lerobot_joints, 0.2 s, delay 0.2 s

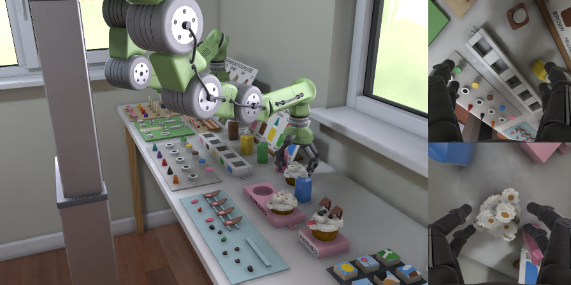R joints -27 23 36 31 145 108 43, 554 49 52, 0 0 -100, -64 77 0, 80, tips 18 -48 147, 18 48 147, -18 48 146, -18 -48 146. L joints 36 -9 72 48 124 142 -132, 438 454 162, 0 0 -100, 76 -65 0, 126, tips 18 74 147, 18 -74 147, -18 -74 147, -18 74 147. Torso joints 796. Base. Camera -118 -1010 639, 32 87 -37, 94 -35 -2
{"right_j1.pos": -27.5, "right_j2.pos": 23.0, "right_j3.pos": 35.6, "right_j4.pos": 30.6, "right_j5.pos": 145.2, "right_j6.pos": 108.5, "right_j7.pos": 43.2, "right_grip.pos": 64, "right_thumb_x.pos": 18.1, "right_thumb_y.pos": -48.4, "right_thumb_z.pos": 146.7, "right_index_x.pos": 18.4, "right_index_y.pos": 47.9, "right_index_z.pos": 146.6, "right_middle_x.pos": -18.4, "right_middle_y.pos": 47.6, "right_middle_z.pos": 146.4, "right_ring_x.pos": -18.4, "right_ring_y.pos": -47.9, "right_ring_z.pos": 146.4, "left_j1.pos": 35.7, "left_j2.pos": -9.5, "left_j3.pos": 71.7, "left_j4.pos": 47.8, "left_j5.pos": 124.4, "left_j6.pos": 142.1, "left_j7.pos": -131.5, "left_grip.pos": 100, "left_thumb_x.pos": 18.4, "left_thumb_y.pos": 74.0, "left_thumb_z.pos": 146.6, "left_index_x.pos": 18.4, "left_index_y.pos": -74.1, "left_index_z.pos": 146.5, "left_middle_x.pos": -18.4, "left_middle_y.pos": -74.1, "left_middle_z.pos": 146.5, "left_ring_x.pos": -18.4, "left_ring_y.pos": 74.1, "left_ring_z.pos": 146.5, "t1.pos": 795.6, "forward.pos": 0.0, "left.pos": 0.0, "turn_left.pos": 0.0}

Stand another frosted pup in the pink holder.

{"right_j1.pos": -27.4, "right_j2.pos": 25.1, "right_j3.pos": 30.6, "right_j4.pos": 30.0, "right_j5.pos": 147.7, "right_j6.pos": 103.1, "right_j7.pos": 45.7, "right_grip.pos": 44, "right_thumb_x.pos": 18.1, "right_thumb_y.pos": -35.8, "right_thumb_z.pos": 146.7, "right_index_x.pos": 18.4, "right_index_y.pos": 34.2, "right_index_z.pos": 146.6, "right_middle_x.pos": -18.4, "right_middle_y.pos": 33.8, "right_middle_z.pos": 146.4, "right_ring_x.pos": -18.4, "right_ring_y.pos": -34.1, "right_ring_z.pos": 146.4, "left_j1.pos": 35.7, "left_j2.pos": -9.5, "left_j3.pos": 71.8, "left_j4.pos": 47.8, "left_j5.pos": 124.4, "left_j6.pos": 142.1, "left_j7.pos": -131.5, "left_grip.pos": 100, "left_thumb_x.pos": 18.4, "left_thumb_y.pos": 74.0, "left_thumb_z.pos": 146.6, "left_index_x.pos": 18.4, "left_index_y.pos": -74.1, "left_index_z.pos": 146.5, "left_middle_x.pos": -18.4, "left_middle_y.pos": -74.1, "left_middle_z.pos": 146.5, "left_ring_x.pos": -18.4, "left_ring_y.pos": 74.1, "left_ring_z.pos": 146.5, "t1.pos": 795.6, "forward.pos": -0.1, "left.pos": 0.1, "turn_left.pos": 0.0}
